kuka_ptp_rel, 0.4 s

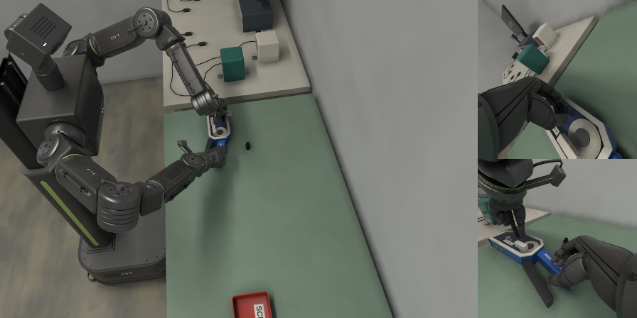R joints -66 128 41 119 -162 9 -52, 484 -98 45, -10 63 -77, 97 22 5, 21, tips 13 22 105, 20 56 105, 5 56 105, -9 33 56, -18 33 50. L joints 118 -3 -135 86 104 -81 144, 526 51 53, 0 1 -100, -34 -94 0, 17, tips 13 -24 104, 20 -53 106, 5 -53 106, -8 -36 47, -18 -35 43. Torso joints 608. Base. Camera 538 -912 1080, 2 60 -80, 99 -12 -6

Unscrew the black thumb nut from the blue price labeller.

R: PTP_REL {A1 -0.03, A2 0.05, A3 0.01, A4 -0.06, A5 0.02, A6 -0.02, A7 0.01}
R: GRIP(23.0)
R: SET_middle({middle_x 0.4, middle_y 1.3, middle_z 1.1})
L: PTP_REL {A1 -0.05, A2 0.29, A3 0.08, A4 0.01, A5 -0.04, A6 0.23, A7 -0.71}
L: GRIP(16.2)
L: SET_thumb({thumb_x -2.4, thumb_y 16.4, thumb_z 4.4})
L: SET_index({index_x 1.9, index_y -10.2, index_z 2.6})
L: SET_middle({middle_x 0.5, middle_y -8.9, middle_z 3.6})
